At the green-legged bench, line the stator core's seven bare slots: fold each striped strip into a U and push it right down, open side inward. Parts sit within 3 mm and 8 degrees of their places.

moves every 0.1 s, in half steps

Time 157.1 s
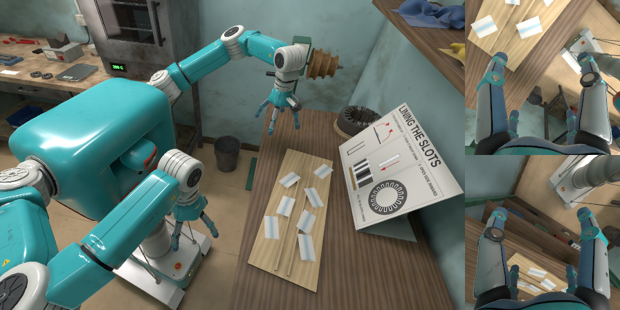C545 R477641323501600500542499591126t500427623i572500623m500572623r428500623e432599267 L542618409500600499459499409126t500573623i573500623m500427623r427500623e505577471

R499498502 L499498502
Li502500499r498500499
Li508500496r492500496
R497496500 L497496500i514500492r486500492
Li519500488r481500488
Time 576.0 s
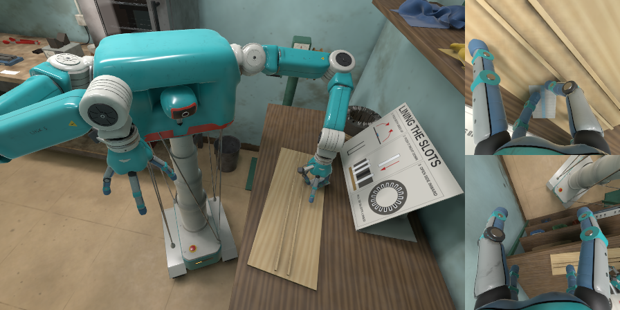C545 R451607329501600500595500531126t500427623i572500623m500572623r428500623e382575324 L584672384501600495406502533014t500514623i593500611m500486623r404500608e597587451

L526504579
L526504579
L525504576
L524504572
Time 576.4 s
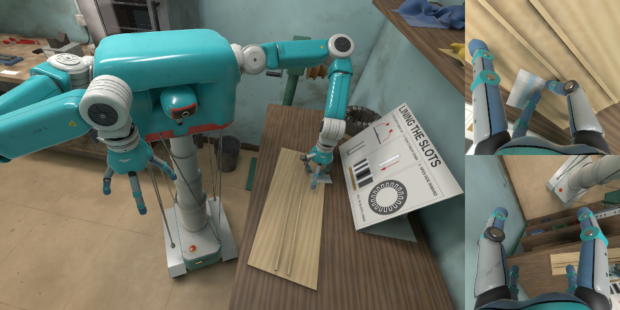C545 R451606329501600500595500531126t500427623i572500623m500572623r428500623e382575324 L589672399500600495406502533015t500515623i593500611m500487623r404500608e595577461

L521504559m500499500
L516502547t500502501
L510502535
L505502522t500502502
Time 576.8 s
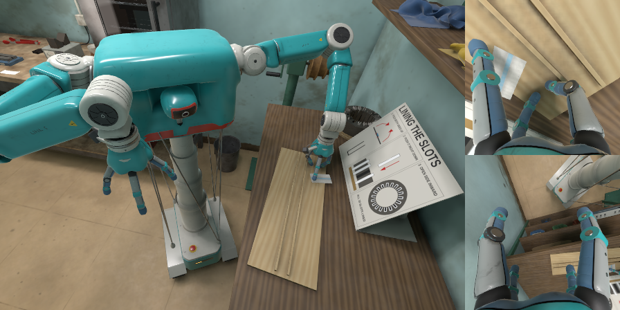C545 R451606329501600500595500531126t500427623i572500623m500572623r428500623e382575324 L593672408500600495406502533015t500515623i593500611m500486623r404500608e594571465

L503502515
L502502510
L502494507
L501486506
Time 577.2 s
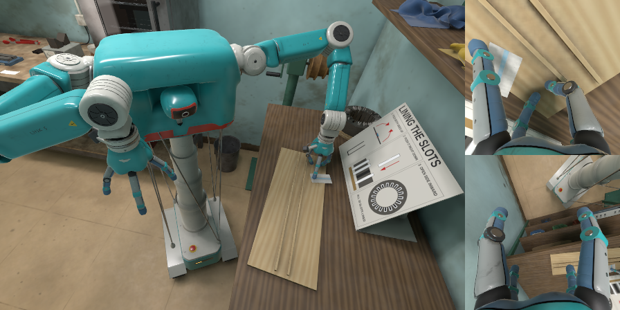C545 R451607329501600500595500531126t500427623i572500623m500572623r428500623e382575324 L593672409500600495406502533015t500514624i593500611m500486623r404500608e594570466

L499474502t500501500
L500468503t500498499
L506476518504500498500
L512488533508500499500t500498499
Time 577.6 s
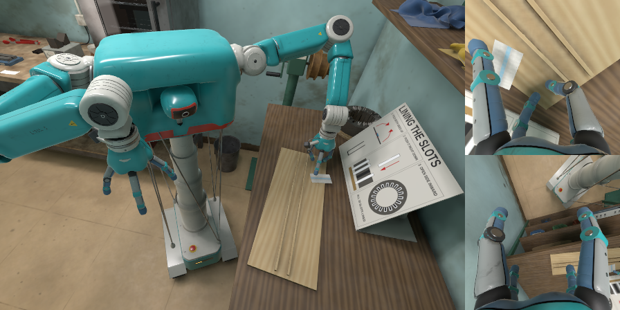C545 R451606329501600500595500531126t500427623i572500623m500572623r428500623e382575324 L594667411501600497406502533016t500515624i594500611m500486623r404500608e592565467

L515494544511500499500
L517494545510500498500
L514494540510500498500
L509494533510500498500
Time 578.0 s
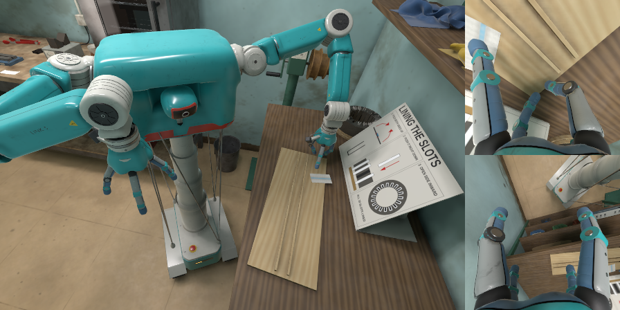C545 R451606329500600500595500531126t500427623i572500623m500572623r428500623e382575324 L597666420502600504406501533015t500514623i594500611m500486623r404500608e591561469

L506496521
hold
hold
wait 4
L498496499
